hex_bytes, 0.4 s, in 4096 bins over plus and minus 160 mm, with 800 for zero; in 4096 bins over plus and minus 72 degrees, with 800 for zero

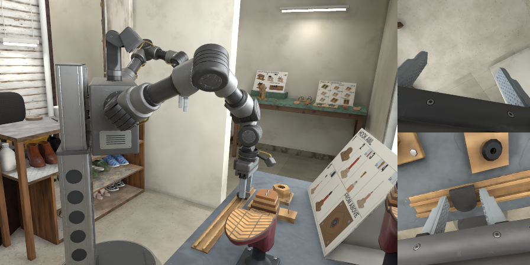R 183 447 940, 0 100 0, -47 0 -88, 49. L -82 293 1718, 0 100 0, -29 0 96, 110. Base. Camera 1281, 1 25 97, 100 -4 0

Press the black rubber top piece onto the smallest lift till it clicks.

7FE80183D8008008008E3800800800800800800000800800800
